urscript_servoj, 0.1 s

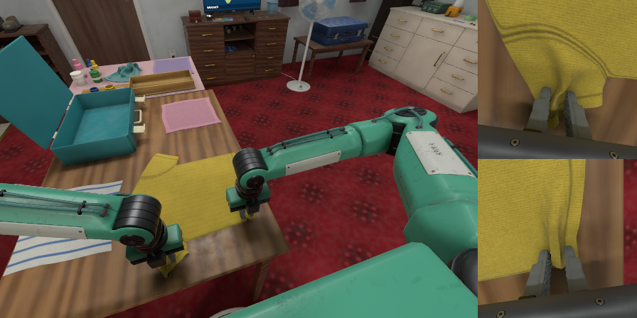R joints 78 43 -98 127 73 -83 86, 420 -143 14, 2 1 -100, 0 -100 -1, 17. L joints 92 31 -114 133 75 -72 104, 360 95 14, 0 0 -100, 0 -100 0, 18. Torso joints 558. Base. Head -18 46. Camera 131 -25 571, 66 -21 -72, -31 -95 0
servoj([1.3678, 0.7503, -1.7020, 2.2250, 1.2663, -1.4435, 1.5002]) # right
rq_move(215) # right
servoj([1.6122, 0.5381, -1.9975, 2.3159, 1.3148, -1.2518, 1.8092]) # left
rq_move(214) # left
set_torso([0.558])
set_base([0.000, 0.000, 0.0000])
set_head([-0.3104, 0.7974])

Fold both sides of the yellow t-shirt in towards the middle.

servoj([1.3631, 0.7396, -1.7030, 2.2188, 1.2639, -1.4448, 1.5141]) # right
rq_move(226) # right
servoj([1.6083, 0.5365, -1.9988, 2.3078, 1.3230, -1.2506, 1.8010]) # left
rq_move(225) # left
set_base([0.000, 0.000, -0.0001])
